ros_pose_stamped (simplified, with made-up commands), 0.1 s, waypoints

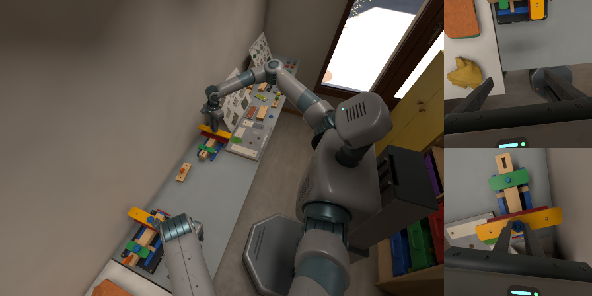R 664 -349 138, 0 0 -100, 90 -43 0, 29. L 430 393 298, 0 0 -100, 0 -100 0, 128. Base. Camera 273 511 1052, 24 -60 -76, -93 -36 0
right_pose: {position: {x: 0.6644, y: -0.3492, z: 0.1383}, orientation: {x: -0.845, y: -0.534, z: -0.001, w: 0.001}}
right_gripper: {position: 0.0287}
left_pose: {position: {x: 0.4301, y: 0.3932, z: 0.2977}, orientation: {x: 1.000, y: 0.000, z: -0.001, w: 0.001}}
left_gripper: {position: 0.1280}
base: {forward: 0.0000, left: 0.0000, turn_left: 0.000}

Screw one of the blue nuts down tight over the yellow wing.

right_pose: {position: {x: 0.6647, y: -0.3489, z: 0.1383}, orientation: {x: -0.845, y: -0.534, z: -0.001, w: 0.001}}
right_gripper: {position: 0.0449}
left_pose: {position: {x: 0.4301, y: 0.3938, z: 0.2975}, orientation: {x: 1.000, y: 0.000, z: 0.000, w: 0.000}}
base: {forward: 0.0000, left: -0.0003, turn_left: 0.000}
